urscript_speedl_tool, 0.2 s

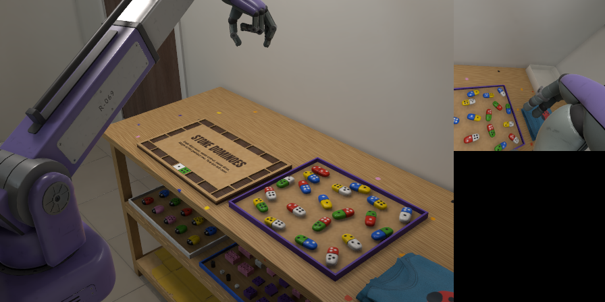R 39 379 1204, 0 100 0, 98 0 -21, 54, tips 15 13 122, 24 82 123, 6 82 123, -9 31 79, -18 33 70. Base. Camera 883, -3 49 87, 100 6 0

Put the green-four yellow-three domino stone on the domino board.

speedl(in_tool([0.001, 0.005, 0.037, 0.00, 0.00, 0.00]), a=5)
rq_move(106)
set_thumb([0.000, 0.000, 0.000])
set_index([0.000, 0.000, 0.000])
set_middle([0.000, 0.000, 0.000])
set_ring([0.000, 0.000, 0.000])
set_little([0.000, 0.000, 0.000])
set_base([0.000, 0.000, 0.00])
